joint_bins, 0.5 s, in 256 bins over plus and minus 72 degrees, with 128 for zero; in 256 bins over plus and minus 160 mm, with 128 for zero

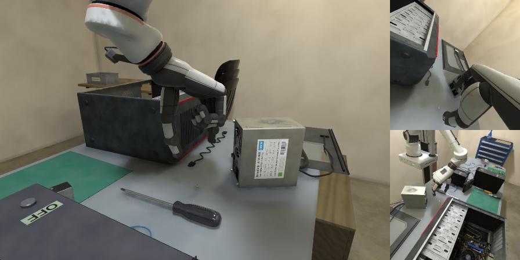R joints -74 45 79 -67 87 89, 376 556 117, 2 -10 -99, 91 -40 6, 51, tips 22 16 177, 22 115 178, 9 62 106, -14 57 94, -30 56 84. Torso joints 491. Camera -50 318 314, 82 46 -33, 49 -87 -1

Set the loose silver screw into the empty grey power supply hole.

130 136 123 135 132 147 69 128 134 119 128 121 116 128 128 128 128 128 128 128 128 128 128
